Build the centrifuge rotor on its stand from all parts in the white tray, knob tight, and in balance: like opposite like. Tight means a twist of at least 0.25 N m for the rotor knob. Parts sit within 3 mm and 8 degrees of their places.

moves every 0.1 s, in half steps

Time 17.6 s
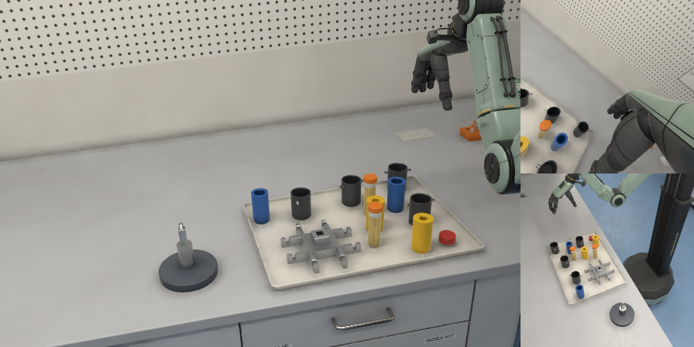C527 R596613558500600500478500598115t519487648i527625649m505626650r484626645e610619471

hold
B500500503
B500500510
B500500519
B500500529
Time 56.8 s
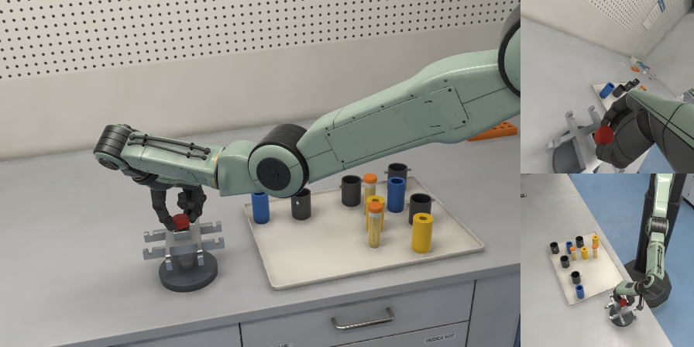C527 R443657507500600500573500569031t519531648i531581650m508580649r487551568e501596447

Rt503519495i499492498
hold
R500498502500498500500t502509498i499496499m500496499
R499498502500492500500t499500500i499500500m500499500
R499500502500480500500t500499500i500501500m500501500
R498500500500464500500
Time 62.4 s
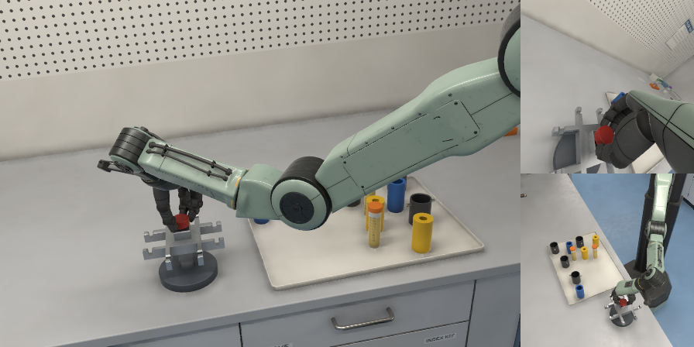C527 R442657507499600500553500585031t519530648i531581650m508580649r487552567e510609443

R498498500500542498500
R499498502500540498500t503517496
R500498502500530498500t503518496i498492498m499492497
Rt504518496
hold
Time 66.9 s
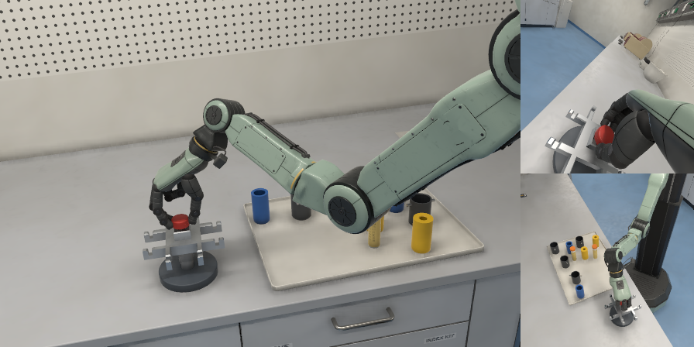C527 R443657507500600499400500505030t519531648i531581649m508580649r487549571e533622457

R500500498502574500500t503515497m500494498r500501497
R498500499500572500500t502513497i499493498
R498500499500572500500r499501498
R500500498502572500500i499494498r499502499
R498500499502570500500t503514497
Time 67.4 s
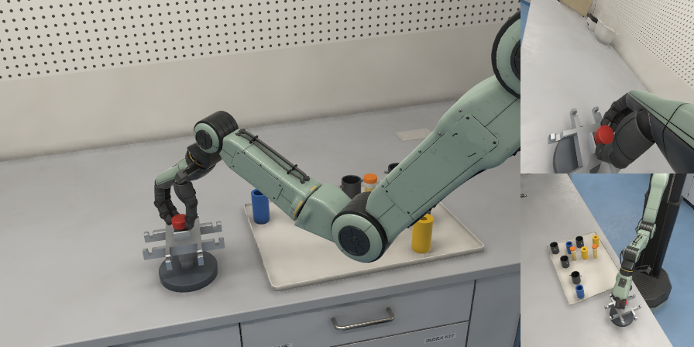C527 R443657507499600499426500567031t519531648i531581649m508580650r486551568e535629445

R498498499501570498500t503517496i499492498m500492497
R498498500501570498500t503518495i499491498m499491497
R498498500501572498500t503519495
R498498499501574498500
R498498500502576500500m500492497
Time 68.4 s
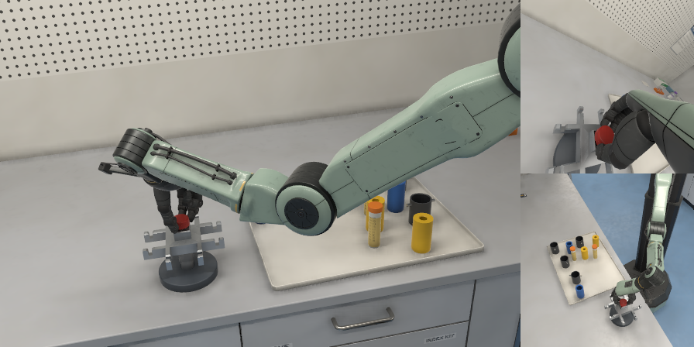C527 R442657507499600501548500588030t519531648i531581649m508580649r486552568e511611442

R498498500500544498500
R499498502500542498500
R499498502498540499500
R500498500498526499500t504519495
hold
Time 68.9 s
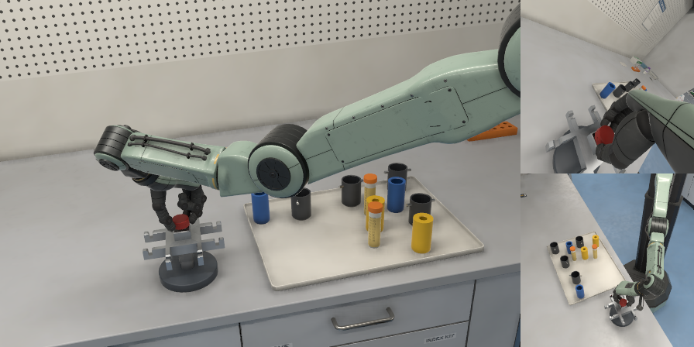C527 R442657507500600500572500569030t519531648i531580649m508580649r486552568e502596447

hold
R500498502500500500500
Rt503515497i498493499m500493498
R500498502500494500500t501506499i499497499m500497499
R500500502500488500500t500499500i501500500m500501500
R500500500500474500500i501501500
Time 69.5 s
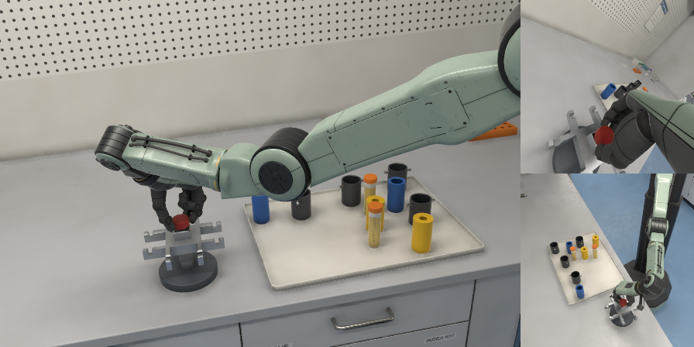C527 R442657507500600500570500572032t519529649i531581650m507580650r486552568e503598447

R500500500500460500500m500501500
R500500500500454500500t500500499i500502500m500501500
R500500500500454500500t500498500i500503500m500502500
R502502500500446500500t499495500i500505500m500506500r500499503
R502502500500434500500i499504500r500499506
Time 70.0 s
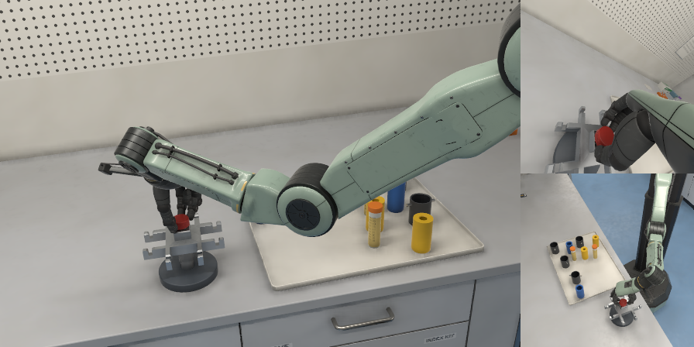C527 R442657507500600500533500595039t519526648i532585650m507584650r486552568e514614442

R502502500500428500500t500497500i499503500m501504500r500499506
R502500500500426502500t501500500r500499506
R502500500500426502500i500501500r501498505
R500500500500426502500r501498505
R500502502500428500500
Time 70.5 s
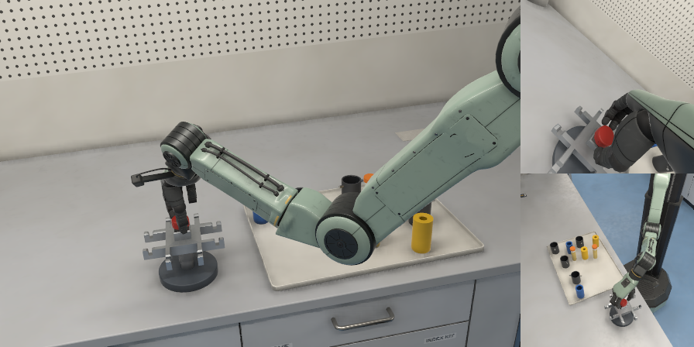C527 R443657507501600500470500595045t520524648i531588650m508588650r486549577e529627441

R500502502498428500500
R500500500499428502500
R500502500499428502500
R500500500498430500500
R500500500498430500500
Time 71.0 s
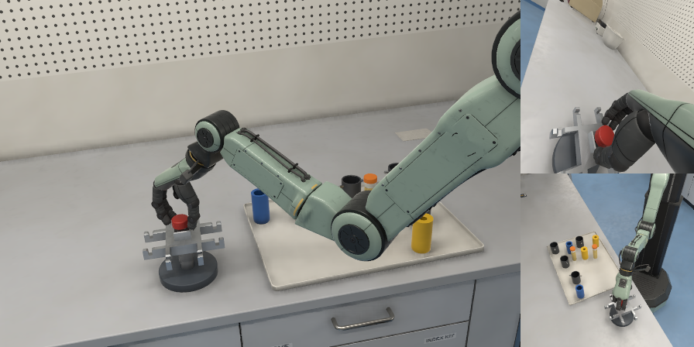C527 R443657507501600501416500555045t520524648i531588650m508588650r487548579e535629447

R498500500496430501500
R500502502496430501500
R500500502498428500500
R500500500498426500500
R500498500496426499500t500501500i500499500m500498500
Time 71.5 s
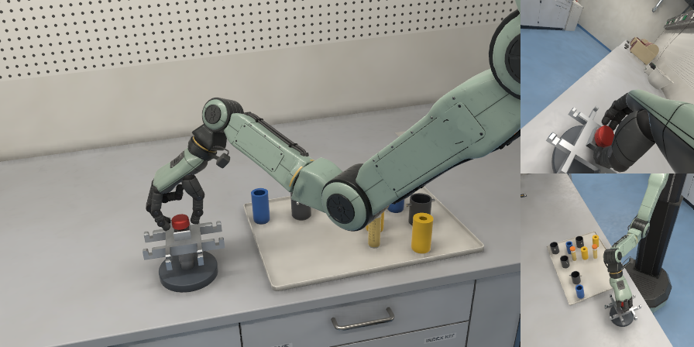C527 R442657507500600502402500482045t520524648i531588650m508588650r487548579e532620459

R500498502496436499500t500504500i500495500m500495500
R500498500498446500500
R502500500498450500500t500504500i500495500m500495500
R502498500500452498500t500503500i500496500m500496500
R500498500500460498500t499503500
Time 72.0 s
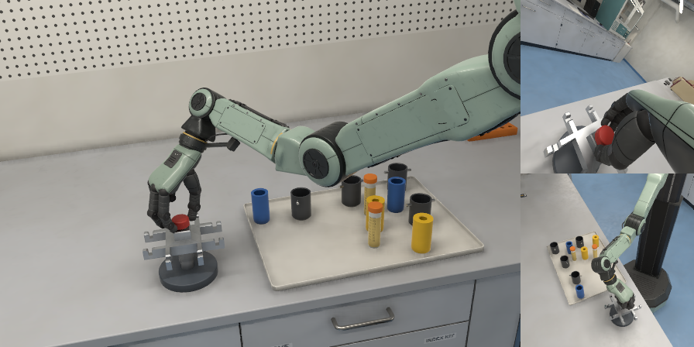C527 R443657507500600500425500434035t520528648i531583650m508582650r487548579e523603470

R500498500500474500500t499499500i500499500m500499500
R500500500500504500500t501513497i499494498m500494497r500500499
R500500500500532500500t502527492i498487496m499488495r500500496
R502498500500544500500t503534489i498484495m499485494
R502498500500546500500t504531490r500500496
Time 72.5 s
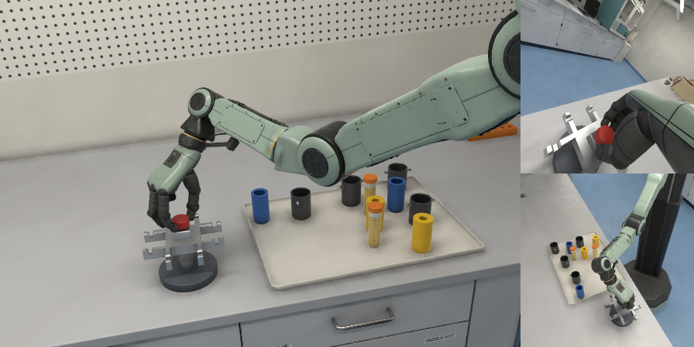C527 R442657507500600500419500441030t519531648i531581649m508580649r487549576e525606469

R500498498500550500500r500500497
R500498498500562500500t504527491i498485496m500486495r500500497
R500498498500572500500t504525493i498487497m500488496r500500497
R500498498500574502500t503523494i498488497m500489497r500501497
R500498498500574502500t503520495i498489497m499490497r500501497
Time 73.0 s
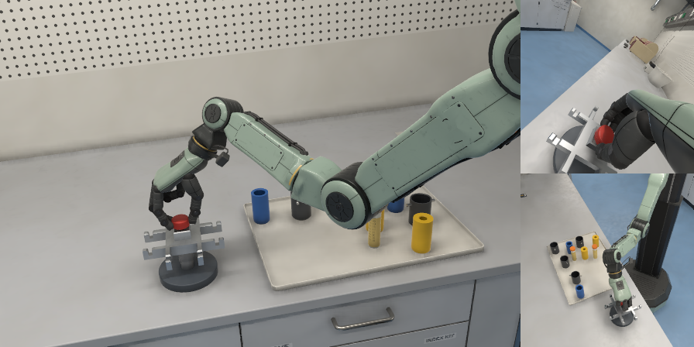C527 R443657507500600500400500497030t519531648i531580650m508580649r487549571e533622457

R500498498502574500500t503518496i498491498m499491498r500501497
R500500498502572500500t503515496i498492498m500493497r500501498
R500500498502570500500t503514497i499493498m500494498
R500500498500570500500t503513497r499502499
R498500499500572500500
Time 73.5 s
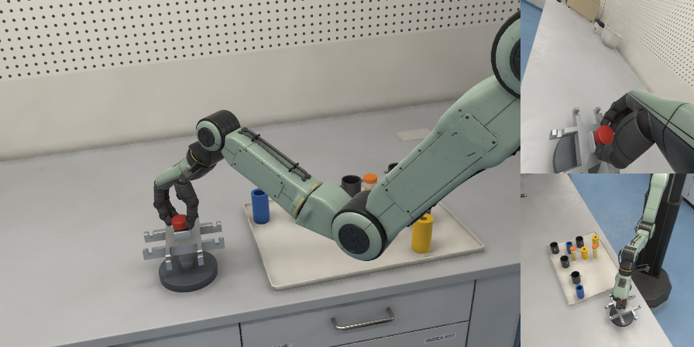C527 R443657507499600499421500561031t519530648i531581650m508580650r487551568e535629445

R498498499501572498500t503514497i499492498m500493498
R498498499501570498500t502515496
R498498499501572498500t502516496i498491498
R498498499501574498500i498492498
R498498500501574498500
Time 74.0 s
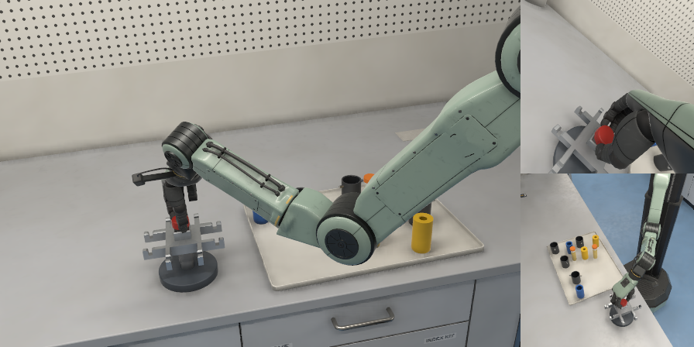C527 R443657507499600499478500598031t519530648i531581650m508580650r486552568e527626440

R498498500501574498500
R498498500501574498500t503516496m500493497
R498498500500574498500
R498498500500562498500
R498498500500548498500t503518496i499491498m500492498
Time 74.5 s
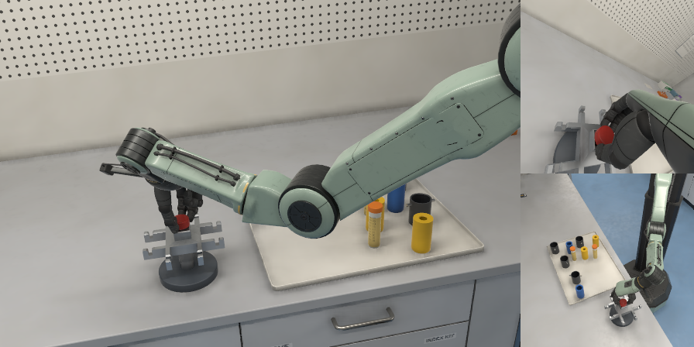C527 R443658507499600500543500590031t519530648i530581650m508580649r486552568e511611443

R498498500500544498500
R498498500500542498500t504519495m500492497
R498498500500540498500t504518496
R500498500500526498500t504517496
Rt504516496i499492498m500493497
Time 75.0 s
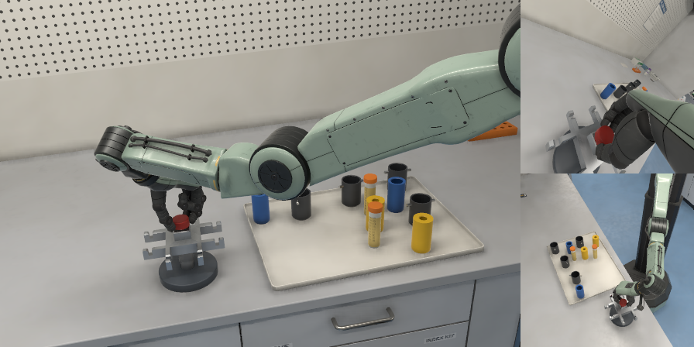C527 R442658507500600501572500569031t519530648i531580650m508580649r486552568e502596447

R500498500498502500500m500493498
hold
hold
R499498502500494500500t503513497i499493498m500494498
R499498502500486500500t501505499i500497499m500498499
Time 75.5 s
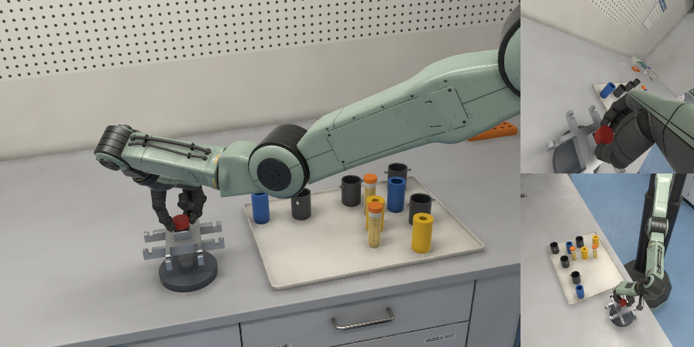C527 R442657507500600500572500570031t520530648i531581650m508580650r486552568e502596447

R498500500500472500500t500499500i500501500m500501500
R498500500500460500500
R500500500502454500500t500499500i500501500m500501500
R500500500502452500500i500501500
R502502500500444500500t499498500i500503500m500502500
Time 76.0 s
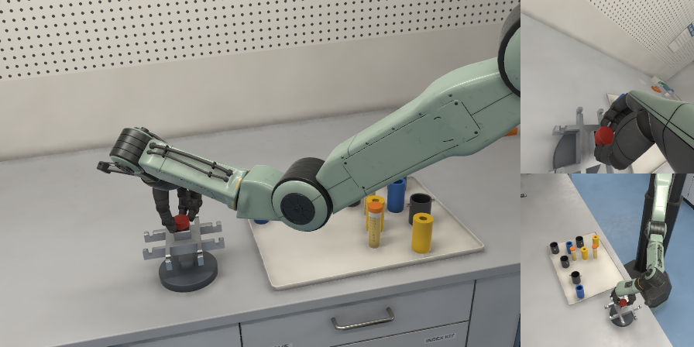C527 R442657507500600500542500591036t520528649i531582650m508582650r486552568e511611443

R502502500500432500500t499495500i500505500m500506500r500499503
R502502500500426500500t499495500i500505500m500507500r501497507
R502500500500424500500t500498500m500504500r501497508
R502500500500424500500r500498507
R500502500499426502500r500500505
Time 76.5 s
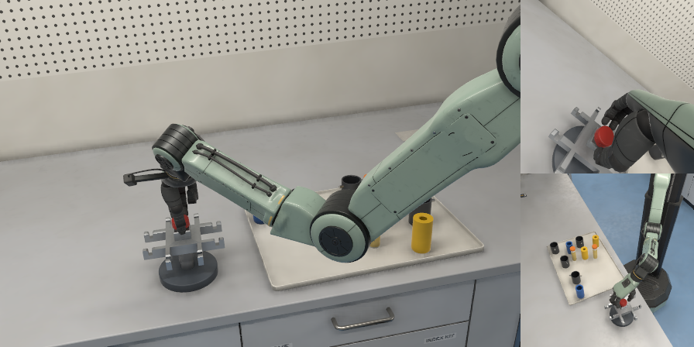C527 R442657507501600500474500597046t519524649i531588650m508589650r487548576e527626440

R500502502499428502500
R502502501498428500500r500500502
R500500500498430500500
R500502500499430502500
R500502500499430502500
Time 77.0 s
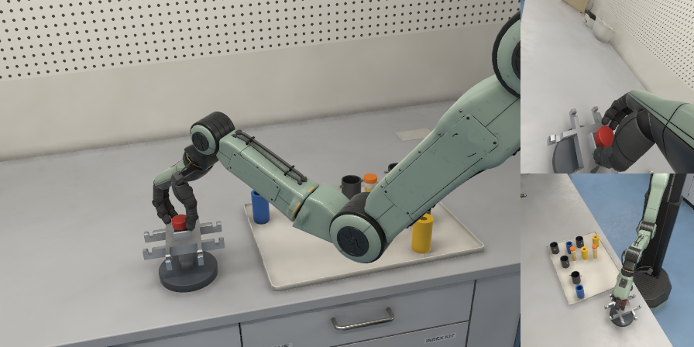C527 R442657507501600501419500559045t519524649i531588650m508589650r486548579e535629445

R500500502498428500500
R500500502498428500500
R500500500496430501500t500502500i500498500m500498500
R500500500496428501500t500505500i500495500m500494500
R500500502498426500500t500509500i500492500m500491500
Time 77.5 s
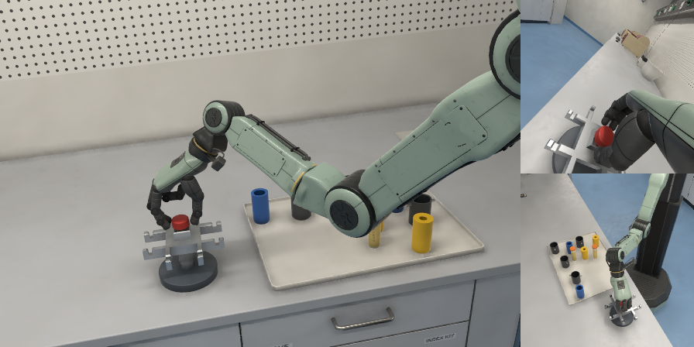C527 R442657507500600501400500501043t520525649i531587650m508587650r486548579e533622457

R500500500498436499500t500511500i500490500m500489500
R500498500498456499500t500499500i500495500m500494500
R500500500498488499500t500505498i499498499m500498498
R502500500498532500500t501521494i498492497m500492496r500500498
R504500499498564500500t503536488i497485495m499486493r500500496
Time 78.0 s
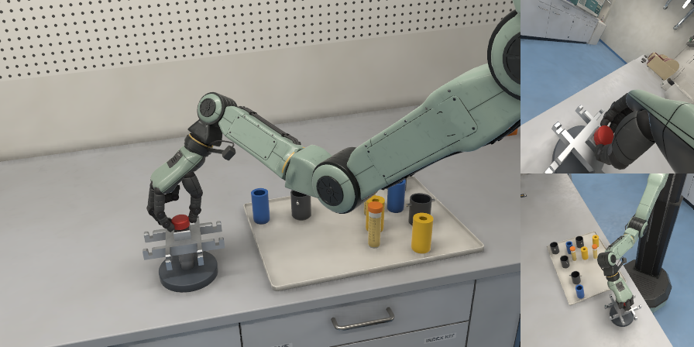C527 R442658507500600500404500472032t520529648i531581650m508580649r486548579e531617462

R501498498500574500500t504540485i497481494m499483492
R500498498500574500500i497480494m499481493r500500496
R498498499500572500500t504538486r500500497
R498496499502550500500r500500497
R498498500502520500500r500501497
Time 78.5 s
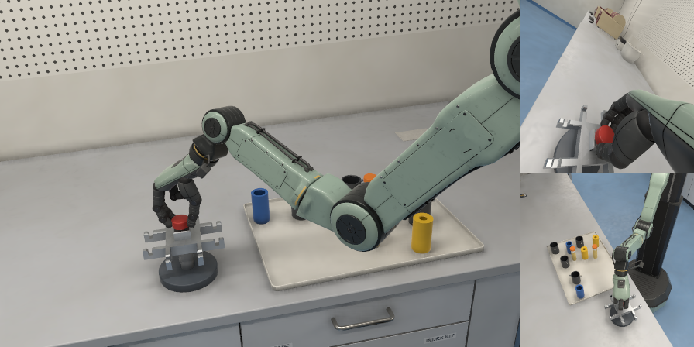C527 R443658507500600500406500534029t519531648i531580650m507579650r486549573e536627450

R498498500
Rr500501497
R500498500500502500500
R500498500500518500500m501482492r500501497
R500498500500542500500
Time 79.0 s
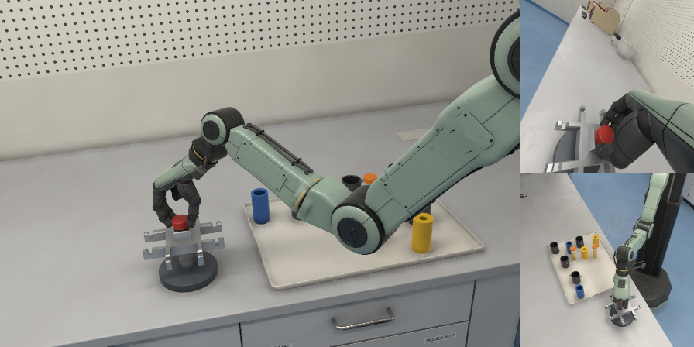C527 R443658507500600500409500541029t519531648i531580650m507579650r486550569e536628448

R500498500500554500500
R500498500500558500500
R500498500502558500500
R498498500501558498500t506539485r500501500
R498498500500560498500
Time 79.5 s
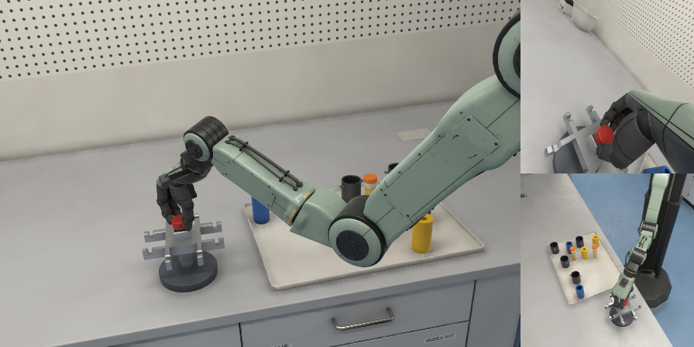C527 R442658507500600500442500581029t517531648i531580650m509580650r486551568e533629442

R500498500500560500500
R500498500502558500500
R500498500501558498500t511538485m498480491
R502498501500548498500
R502500500500498500500t515538486i497482494m498479491
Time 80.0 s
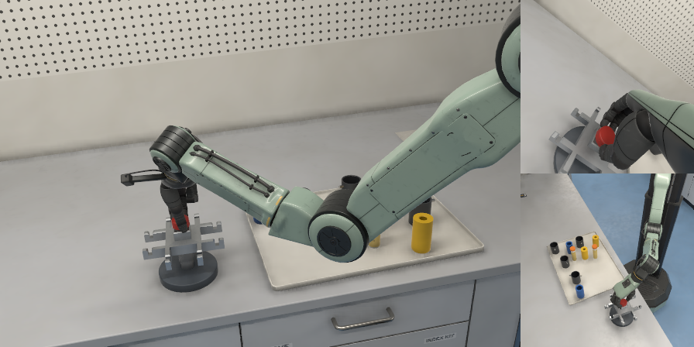C527 R442658507500600500490500599029t512532648i531579650m508581650r486551568e524624440

hold
hold
hold
Rt514539485
Rt513535489i497483495m499482493
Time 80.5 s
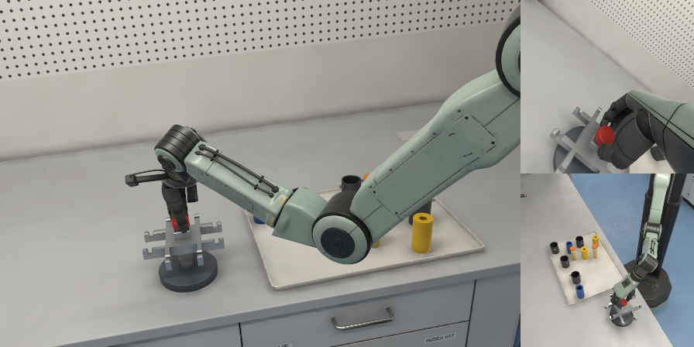C527 R442658507500600500480500598029t515531648i532579650m508580650r486551568e526625440

Rt506516496i498492498m500491497
Rt499500500i499500500m501500500
Rt500499500i500501500m500501500
R500500500
Rt501500500i500501500m499500500
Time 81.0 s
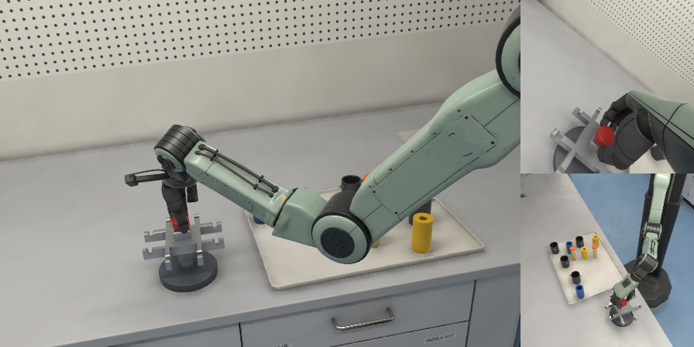C527 R442658507500600500481500598034t514529648i532581650m508582650r486551568e526625440

Rt501499500i500502500m500501500
Rt502494500i499506500m500506500r500499502
Rt504492500i499508500m501509500r500498506
Rt504495500i499505500m500506500r500499506
Rt503499500m500501500r500499507
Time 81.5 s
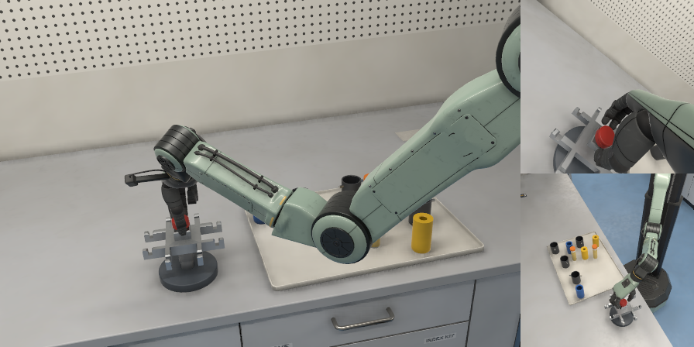C527 R442658507500600500481500598048t518522648i531589650m508590650r486550573e526625440

Rt501502500i500499500r500499506
Rr500499505
hold
Rt501501500
Rt501500500m500499500
R500496500t500501500
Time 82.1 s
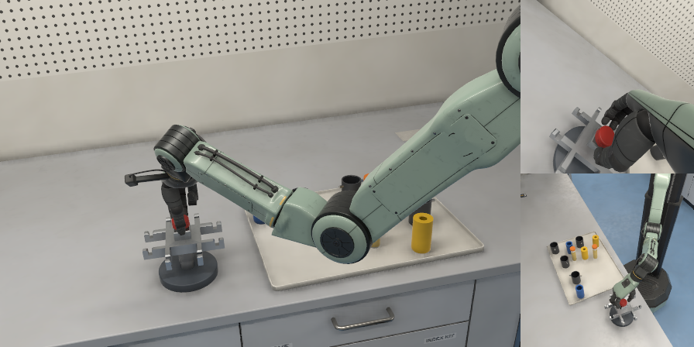C527 R442658507500600500481500598045t520524648i531588650m508588650r486549579e526625440

R500490500
R505476505
R515460511t500500501i500499500m500499500
R542464527500498500500t500503500i500495500m500495500
R572484548500496500500t500507500i500492500m500492500
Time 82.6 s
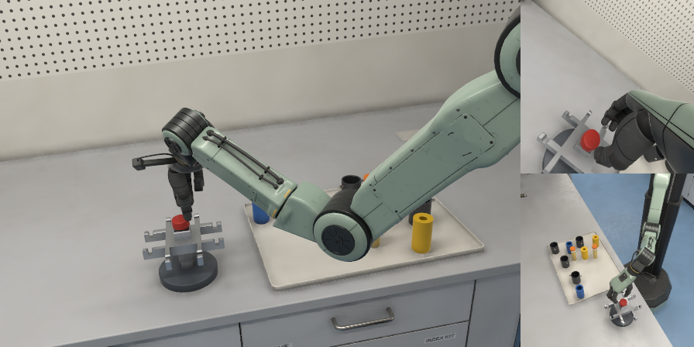C527 R448650511499600501480499598040t519526649i531585650m508585650r486549579e527625442

R589502560500496500500t500510500i500490500m500490500
R594508563500496500500t500511500i500489500
R591510562500494498500t500509500i500494500m500494500
R589512560t500504500i500496500m500495500
R589512560500496500500t500499500m500499500
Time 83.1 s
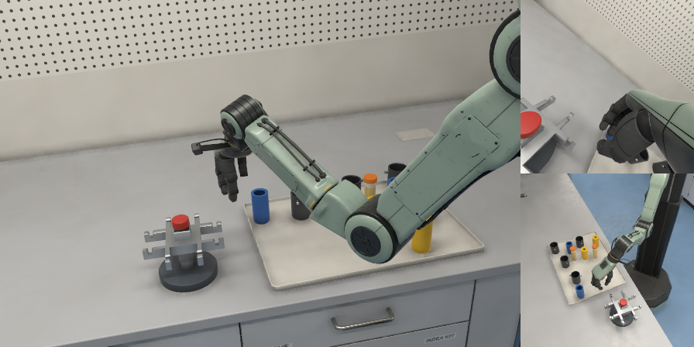C527 R473653528499600500476500597016t519538649i531574650m508574650r486549579e541632447

R589512560500496500500t501506498i499495499m500496498r500500499
R589512560500496500500t500502500i500499500m500499500r500500501
R589512560500496500500t500505499i499498499m500497499r500499500
R589512560500496498500t500498501i500502500m500501501r500500501
R590512562500496498500
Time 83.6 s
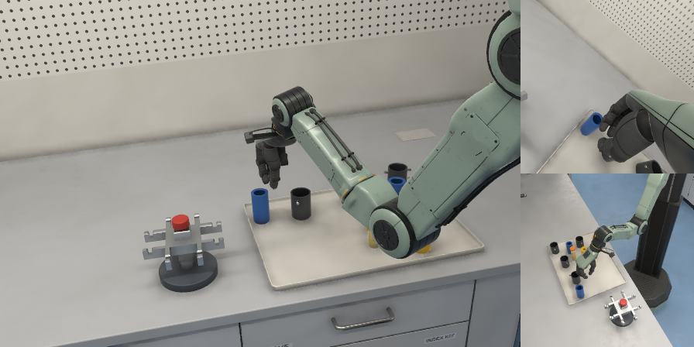C527 R498656545500600499471500596012t520541648i530572649m508572650r486548580e554634452

R590512562502496500500
R589512560502496500500t500499500
R589512558500496500500
R589512560500496500500
R589514560
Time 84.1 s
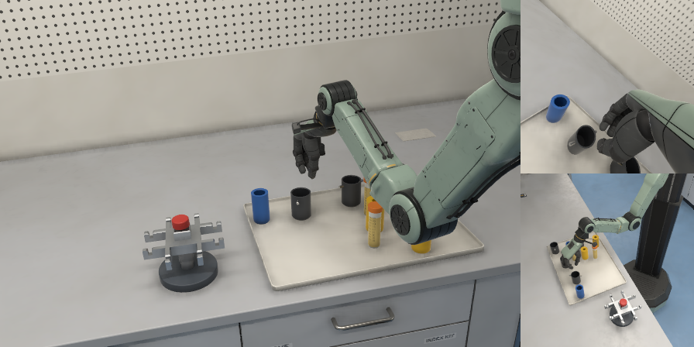C527 R523660562500600499467501595014t520539649i531573650m508573650r486549580e564633459

R589514560502496500500
R589514560502496500500
R587518559502496500500
R574522550
R557524538500498500500
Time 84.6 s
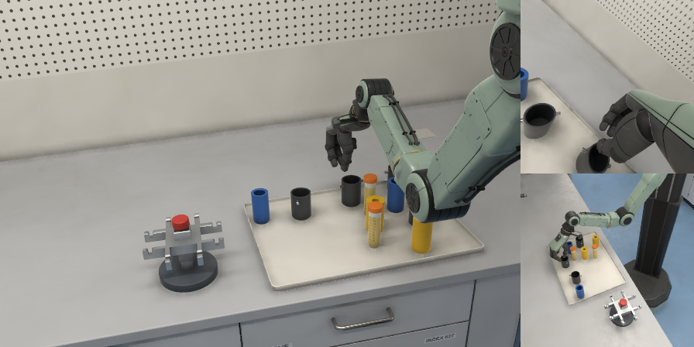C527 R545665578500600499464500593014t520539649i531573650m508573650r486549580e573629468

R532516521
R510506508502500500500
hold
hold
R500500498
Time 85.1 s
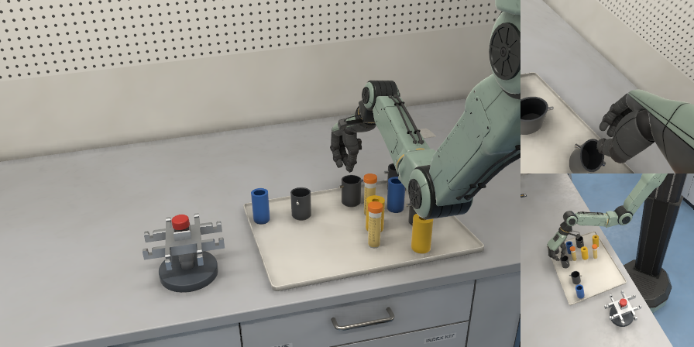C527 R548666579500600500464500593014t520539649i531573650m508573650r486549580e575628470

hold
R500506500
R500522498500498500500
R500540498500496500500t500502500i500499500m500497500
R500544500t500505500i500496500m500495500
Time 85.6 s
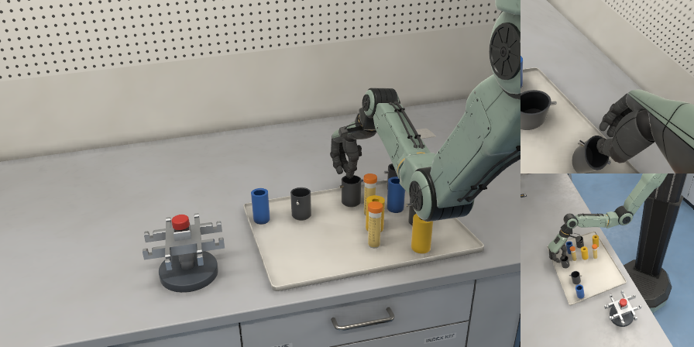C527 R548672579500600500462500593013t520540649i531572650m508571650r486549580e575629469

R500536500m500495500
R502520500t500504500i500496500m500494500
Rt500504500i500496500m500495500
Rt500504500i500496500m500495499
Rt500504500i500495500
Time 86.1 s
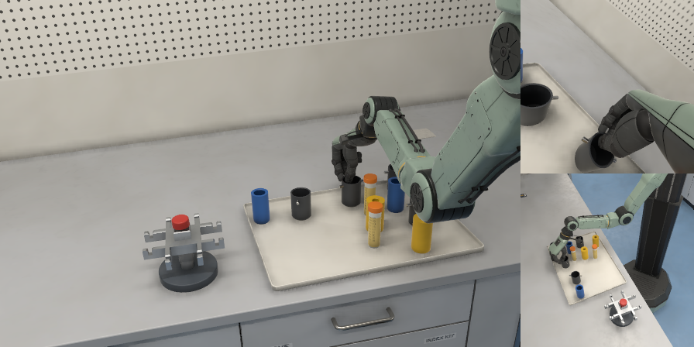C527 R548676579500600500462500593000t520546649i531566650m508564650r486549580e575629468

Rt500501500m500499499
Rt500508497i499497499m500495498r500500498
R498490499t501516494i498495497m500492496r500500496
R495464497t502521492i498492496m499490495
R488436495t502521492i498491496m499490495r500500496
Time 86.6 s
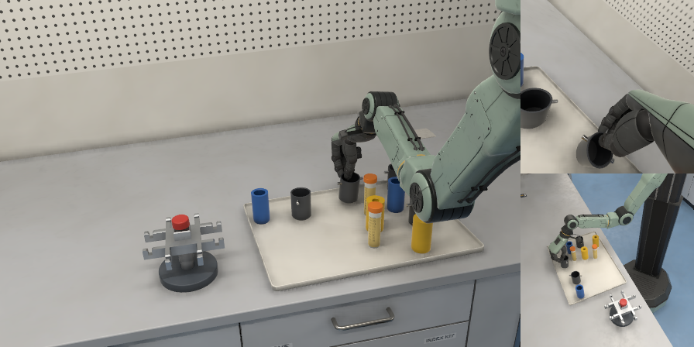C527 R547671579500600500462500593000t520548648i530564649m508563649r486549576e575629468

R470418489500502500500t502522491m499490495r500500497
R450414479498504499500t502521491r500500497
R429426470498504499500r500501497
R413446464498504500500i498490496r500501497
R404462460498506500500
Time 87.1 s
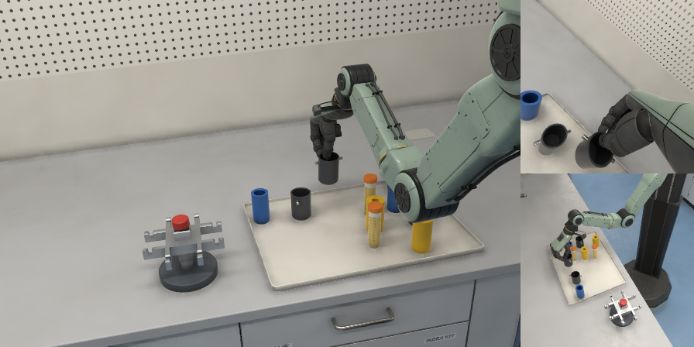C527 R530653572500600500466500594000t520549648i530564649m508563649r486550571e568628469

R403472458498506499500r500501497
R401482457498506499500
R401490457498506500500
R401492457498506500500r500501498
R401492457498504500500
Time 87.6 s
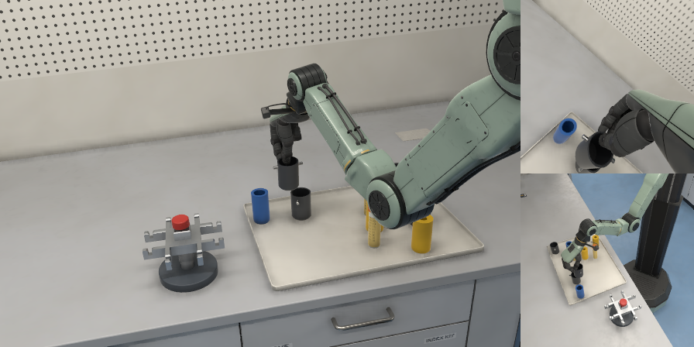C527 R505649561500600498471502596000t520549648i530564649m508563649r486551568e555627465

R401492458498504500500
R401492458498506500500
R401492457498506500500
R401492457500506500500
R401492457500506500500
